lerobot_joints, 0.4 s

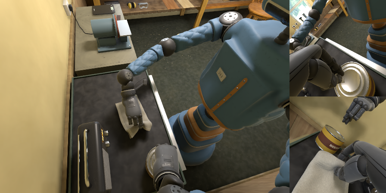R joints 75 7 -65 50 111 -61 -65, 593 65 54, 0 35 -94, -1 94 35, 0, tips 17 50 121, 26 69 124, 6 45 63, -14 43 56. L joints 90 40 -70 65 117 -100 -79, 539 262 157, 0 1 -100, 34 94 0, 0, tips 13 -42 122, 24 -50 125, 6 -44 69, -13 -41 61. Torso joints 405. Camera 644 303 670, -17 -51 -84, -97 25 4
{"right_j1.pos": 74.7, "right_j2.pos": 7.0, "right_j3.pos": -65.5, "right_j4.pos": 49.6, "right_j5.pos": 111.5, "right_j6.pos": -61.3, "right_j7.pos": -65.0, "right_grip.pos": 0, "right_thumb_x.pos": 16.5, "right_thumb_y.pos": 49.7, "right_thumb_z.pos": 120.6, "right_index_x.pos": 25.5, "right_index_y.pos": 68.9, "right_index_z.pos": 124.3, "right_middle_x.pos": 5.6, "right_middle_y.pos": 45.2, "right_middle_z.pos": 63.3, "right_ring_x.pos": -13.5, "right_ring_y.pos": 42.5, "right_ring_z.pos": 56.1, "left_j1.pos": 89.9, "left_j2.pos": 40.2, "left_j3.pos": -69.6, "left_j4.pos": 65.0, "left_j5.pos": 116.8, "left_j6.pos": -100.3, "left_j7.pos": -78.7, "left_grip.pos": 0, "left_thumb_x.pos": 13.4, "left_thumb_y.pos": -41.5, "left_thumb_z.pos": 122.0, "left_index_x.pos": 23.7, "left_index_y.pos": -49.8, "left_index_z.pos": 124.7, "left_middle_x.pos": 5.6, "left_middle_y.pos": -43.8, "left_middle_z.pos": 68.9, "left_ring_x.pos": -13.3, "left_ring_y.pos": -41.1, "left_ring_z.pos": 61.4, "t1.pos": 405.3}

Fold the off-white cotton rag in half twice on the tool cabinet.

{"right_j1.pos": 74.6, "right_j2.pos": 6.9, "right_j3.pos": -65.4, "right_j4.pos": 49.5, "right_j5.pos": 111.4, "right_j6.pos": -61.1, "right_j7.pos": -65.2, "right_grip.pos": 0, "right_thumb_x.pos": 19.0, "right_thumb_y.pos": 60.3, "right_thumb_z.pos": 115.9, "right_index_x.pos": 24.5, "right_index_y.pos": 54.4, "right_index_z.pos": 120.0, "right_middle_x.pos": 5.6, "right_middle_y.pos": 45.2, "right_middle_z.pos": 63.2, "right_ring_x.pos": -13.4, "right_ring_y.pos": 42.6, "right_ring_z.pos": 56.0, "left_j1.pos": 89.9, "left_j2.pos": 40.2, "left_j3.pos": -69.6, "left_j4.pos": 65.0, "left_j5.pos": 116.8, "left_j6.pos": -100.3, "left_j7.pos": -78.7, "left_grip.pos": 0, "left_thumb_x.pos": 15.4, "left_thumb_y.pos": -43.4, "left_thumb_z.pos": 121.4, "left_index_x.pos": 23.7, "left_index_y.pos": -48.6, "left_index_z.pos": 124.4, "left_middle_x.pos": 5.6, "left_middle_y.pos": -44.0, "left_middle_z.pos": 69.6, "left_ring_x.pos": -13.3, "left_ring_y.pos": -41.4, "left_ring_z.pos": 61.8, "t1.pos": 405.3}
